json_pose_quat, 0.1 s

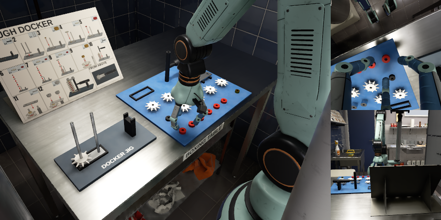R 300 -78 64, 0 0 -100, 85 52 0, 58, tips 0 -37 147, 32 19 147, -32 18 147. Base. Camera -13 423 598, 47 -60 -65, -76 -64 4
{"arm": {"position": [0.300, -0.078, 0.064], "rotation": [0.001, 0.489, 0.872, -0.002], "gripper": 0.058, "thumb": [0.000, -0.037, 0.147], "index": [0.032, 0.019, 0.147], "middle": [-0.032, 0.018, 0.147]}, "base": [0.000, 0.000, 0.000]}

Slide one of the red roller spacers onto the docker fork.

{"arm": {"position": [0.299, -0.078, 0.058], "gripper": 0.041, "thumb": [0.000, -0.025, 0.147], "index": [0.022, 0.013, 0.147], "middle": [-0.021, 0.012, 0.147]}}
